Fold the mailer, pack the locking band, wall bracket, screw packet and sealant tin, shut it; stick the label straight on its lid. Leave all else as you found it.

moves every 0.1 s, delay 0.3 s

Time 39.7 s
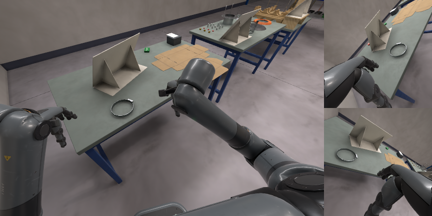C548 R512596343500600501478499598096t517487622i529606624m506607625r482607621e582605290 L411603314500600500523500403096t517513622i529394623m506393625r482393621e413619229 E487548

hold
R500497500 L500497500
R500491500e500491500 L500490500e500491500
R500483500e500482499 L500482500e500482499
R500476499e500477501 L500476500e500477501
R500474499e498478503 L500475499e499478503
R500476500e499479502 L500477500e499479502
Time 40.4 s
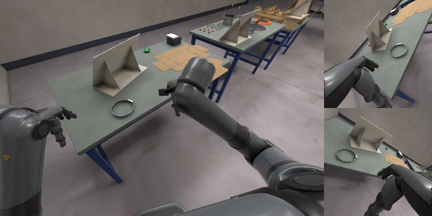C548 R512596343500600501478499598096t517487622i529606624m506607625r482607621e582606290 L411602314500600500523500403096t517513622i529394623m506393625r482393621e412620229 E487548

R500480501e500480500 L500480500e500480500
R500484500e502481497 L500484500e501481496
R500492500e503487496 L500491500e502487494
hold
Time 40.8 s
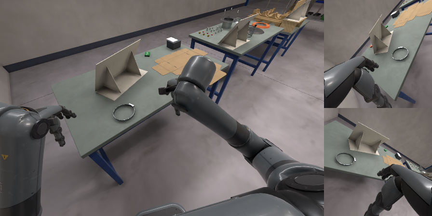C548 R512594343500600501478499598096t517487622i529606624m506607625r482607621e581604291 L411601314500600500523500403096t517513622i529394623m506393625r482393621e412618230 E487548

hold
hold
R500499500 L500500500
R501499500 L500499500
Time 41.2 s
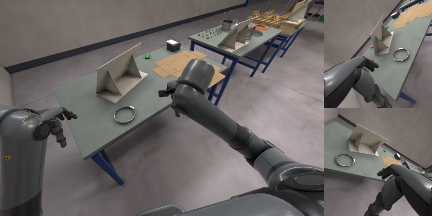C548 R512596343500600501478499598096t517487622i529606623m506607625r482607621e582605290 L411603315500600500523500403096t517513622i529394623m506393625r482393621e413619229 E487548

R504497508499494499500 L502498508500506501500
R507496519498487497500 L504497519500514502500
R511496522498484497500 L506496523501519502500
R513496518499483497500 L506496522501519501500
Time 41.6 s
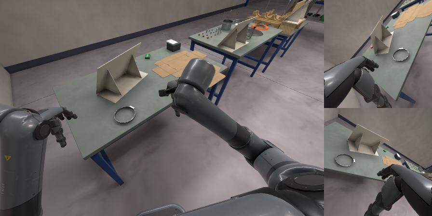C548 R512596344501600500475500597096t517487622i529606623m506607625r482607621e582604291 L412602316499600500519500402096t517513622i529394623m506393625r482393621e412618231 E487548

R514495511499483498500 L507495519501519500500
R515495506499483499500 L508495516502519500500
R515496504500482499500 L508495514502519499500
R515497503501482499500 L507495512502519499500
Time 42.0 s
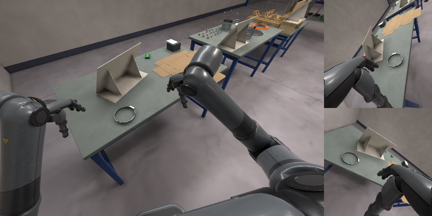C548 R518594352506600498451504587096t517487622i529606623m506607625r482607621e586601292 L414601325497600501490501400096t517513622i529394623m506393625r482393621e409615238 E487548

R514497501500483500500 L507494510503519498500
R513497500500483501500 L507494508503518498500
R512497499501483502500 L506493505503518497500e491492506
R511498498501483503500 L505492501503518496500e486490502
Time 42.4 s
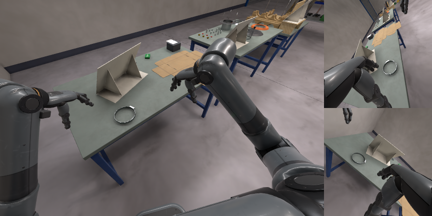C548 R524593353507600500430505571096t517487622i529606623m506607625r482607621e590600290 L418599331500600505462504408096t517513622i529394623m506393625r482393621e407613243 E487548

R509497497501483504500 L503492497503518496500e488491501
R507497497501484505500 L502491494503518496500e486490498
R506498498501485506500 L500488489503518496500e483489494
R505498498501485508500 L497486483504517496500e481488490
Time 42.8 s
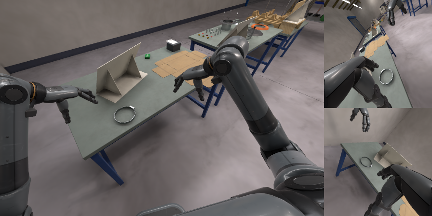C548 R529591352502600503413501549096t517487622i529606623m506607625r482607621e592600287 L420595332506599508438510422096t517513622i529394623m506393625r482393621e402609245 E487548

R502497498501486510500 L497490487503511497500e486491491
R500497499501487511500 L499496494
R500499500501492507500
R501501500500497503500 L500501500499500500500
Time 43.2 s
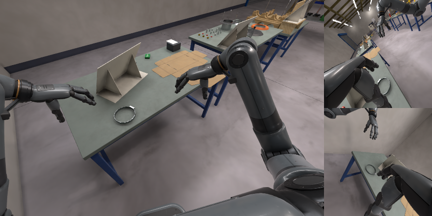C548 R530590352490599504405489528096t517487622i529606623m506607625r482607621e591602286 L420590327513598511422517440096t517513622i529394623m506393625r482393621e395604242 E487548

L500500500
hold
hold
Le490492493
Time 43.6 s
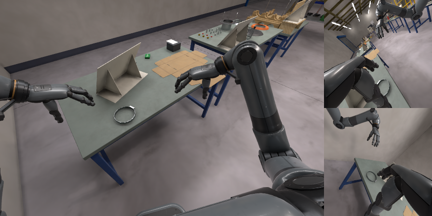C548 R530590351482598504404482521096t517487622i529606623m506607625r482607621e590603285 L420590327514598511422517440096t517513622i529394623m506393625r482393621e395604242 E487548

Le478482485
Le474476482
Le475472482
R500499500 Le476470482
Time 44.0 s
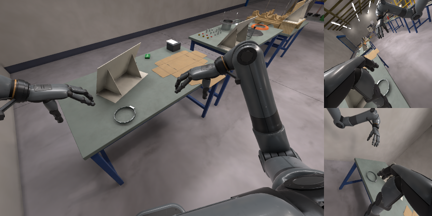C548 R530590351482598504404482521096t517487622i529606623m506607625r482607621e590603285 L420590327513599511422517440096t517513622i529394623m506393625r482393621e390600239 E487548

L500501500e478468483
Le481467485
Le483465485
Le486465488
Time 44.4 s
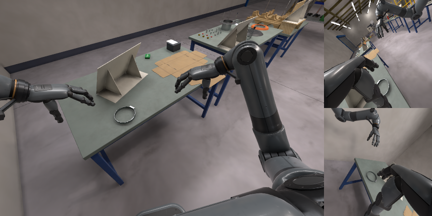C548 R530590351482598504404482521096t517487622i529606623m506607625r482607621e590603285 L420590327513599510422517440096t517513622i529394623m506393625r482393621e380587231 E487548

Le489466491
L500500500500500499500e493476493
Le498492498
L500500500
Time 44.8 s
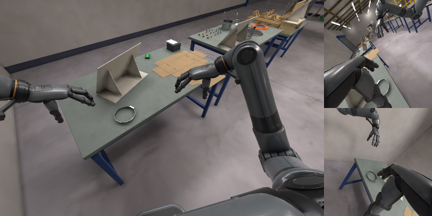C548 R530590351483598504404482521096t517487622i529606623m506607625r482607621e590603285 L420590327513599511422517440096t517513622i529394623m506393625r482393621e374572226 E487548

hold
hold
hold
B501500495
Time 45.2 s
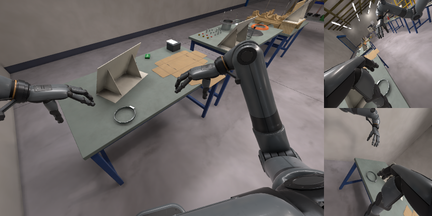C548 R530590351483598504404482521096t517487622i529606623m506607625r482607621e590603285 L420590327514598511422518440096t517513622i529394623m506393625r482393621e373570226 E487548

B503500486
B506500474
B508500464
R502501501 B510500455
L502500501 B511499447
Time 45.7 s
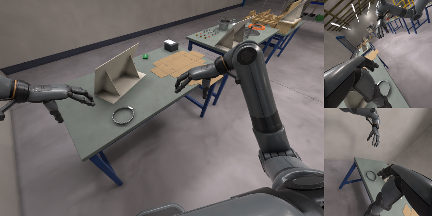C548 R530590352483598504404482521096t517487622i529606623m506607625r482607621e590603285 L420590327514598511422518440096t517513622i529394623m506393625r482393621e373570226 E487548

B513499439
R501500500500501500500 B515499434
B516499430
B517499425
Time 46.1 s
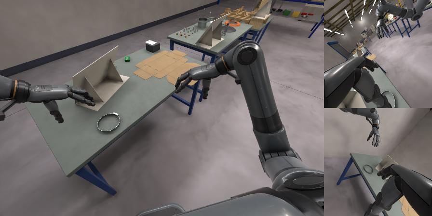C548 R530590351483598504404482521096t517487622i529606623m506607625r482607621e590603285 L420590327514598511422518440096t517513622i529394623m506393625r482393621e373570226 E487548

R501500500 L501500501 B517499422
B518499420
B518498420
B518498421
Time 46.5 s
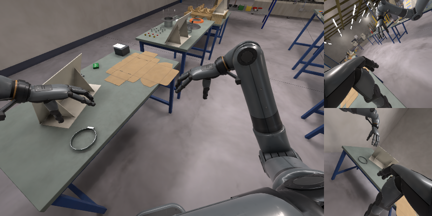C548 R530590351483598504404482522096t517487622i529606623m506607625r482607621e591603284 L420590327514598511422518440096t517513622i529394623m506393625r482393621e373570226 E487548

B517499425
B516499431
B515499434
B513499439
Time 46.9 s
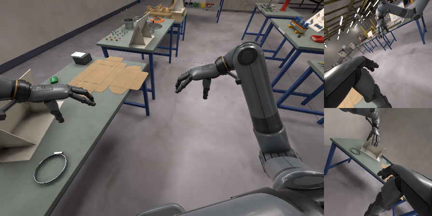C548 R530590351483598504404482522096t517487622i529606623m506607625r482607621e590603284 L420590327514598510422517440096t517513622i529394623m506393625r482393621e373570226 E487548

L500499499 B511499447
B510499457
R499499499 B508499466
L498500499 B506499476
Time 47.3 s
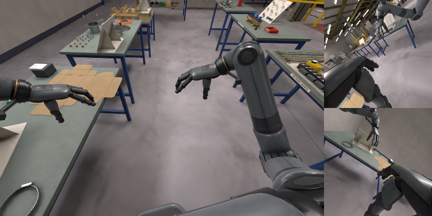C548 R530590351483598504404482522096t517487622i529606623m506607625r482607621e590603284 L420590327514598510422517440096t517513622i529394623m506393625r482393621e373570226 E487548

B503499486
R498499499500499500500 L499500498 B502499495
B503499500
B508499501
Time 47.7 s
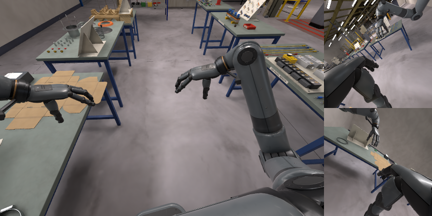C548 R530590351483598504404482522096t517487622i529606623m506607625r482607621e590603284 L420590327514598510422517440096t517513622i529394623m506393625r482393621e373570226 E487548

R500501501 B515499501
L499501503 B521499501
B527500503
B532500504
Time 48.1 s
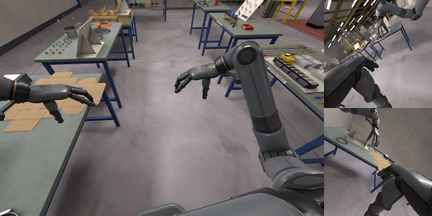C548 R530590352482598504404482521096t517487622i529606623m506607625r482607621e590603286 L420590327514598511422518440096t517513622i529394623m506393625r482393621e373570227 E487548

B537500504
B543500503
B548500503
B552500503
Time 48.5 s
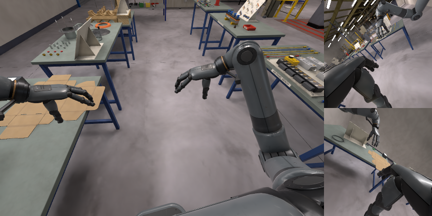C548 R530590351482598504404482521096t517487622i529606623m506607625r482607621e590603285 L420590327514598511422518440096t517513622i529394623m506393625r482393621e373570226 E487548

B556500503
B560500503
B562501503
B566501503
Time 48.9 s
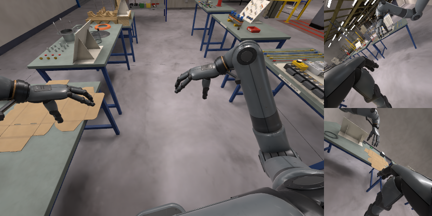C548 R530590351482598504404482521096t517487622i529606623m506607625r482607621e590603285 L420590327514598511422518440096t517513622i529394623m506393625r482393621e373570226 E487548

B568501502
B570501500
B572501500
B572500500
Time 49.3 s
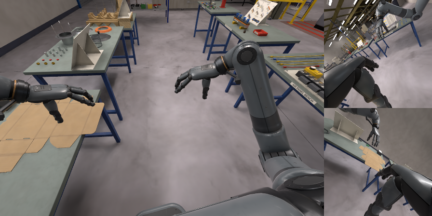C548 R530590351482598504404482521096t517487622i529606623m506607625r482607621e590603285 L420590327514598511422518440096t517513622i529394623m506393625r482393621e373570226 E487548

B572500500
B573500500
B572500501
B570500500
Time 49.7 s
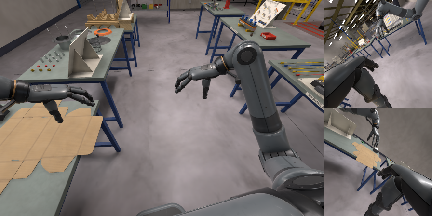C548 R530590351482598504404482521096t517487622i529606623m506607625r482607621e590603285 L420590327514598511422518440096t517513622i529394623m506393625r482393621e373570226 E487548

B569500500
B568500501
B564500501
B561500501
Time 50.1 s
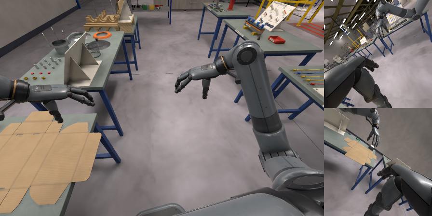C548 R530590351483598504404482521096t517487622i529606623m506607625r482607621e590603285 L420590327514598511422518440096t517513622i529394623m506393625r482393621e373570226 E487548

B559500500
B555500500
B551500500
B545500500
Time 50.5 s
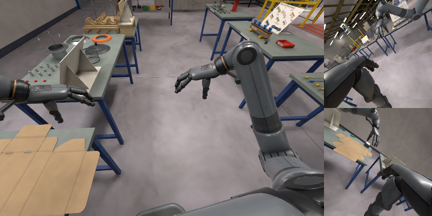C548 R530590351483598504404482521096t517487622i529606623m506607625r482607621e590603285 L420590327514598511422517440096t517513622i529394623m506393625r482393621e373570226 E487548

B541500501
B535500501
B530500500
B525500500
